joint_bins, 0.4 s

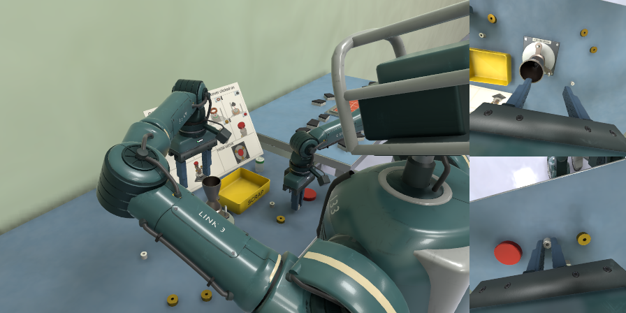R joints 101 66 -113 128 -94 78 -118, 347 -256 27, 0 0 -100, 0 100 0, 14. L joints 116 15 -100 79 -66 92 -121, 481 32 219, 0 0 -100, 6 100 0, 63. Torso joints 357. Base. Camera -29 497 672, 55 -67 -50, -77 -64 0

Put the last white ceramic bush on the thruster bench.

128 128 128 128 128 128 128 21 127 116 131 130 129 125 109 146 128 128 128 128
